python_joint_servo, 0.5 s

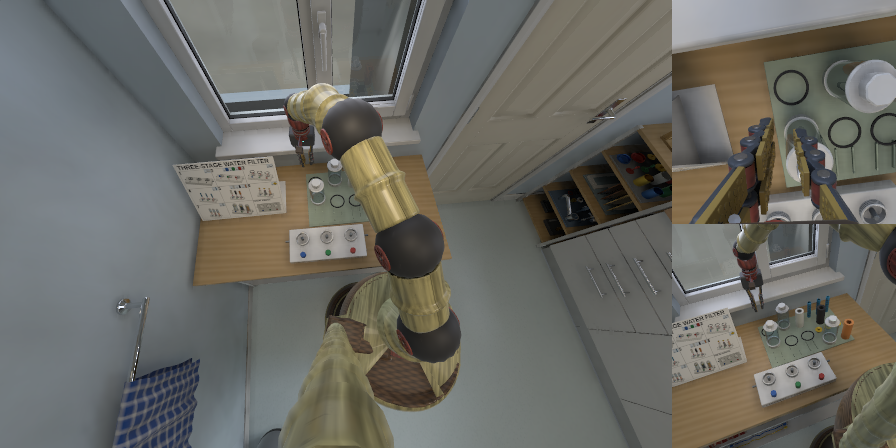R joints -38 46 19 63 0 52 27, 611 455 235, -1 -1 -100, 19 -98 0, 20. Torso joints 395. Camera 34 210 1059, 35 7 -93, 20 -98 0
arm.servo_j([-0.663, 0.802, 0.328, 1.105, 0.001, 0.911, 0.473])
arm.gripper.move(0.020)
torso.move(0.395)

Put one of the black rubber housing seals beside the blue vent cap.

arm.servo_j([-0.667, 1.033, 0.320, 0.940, -0.004, 0.846, 0.489])
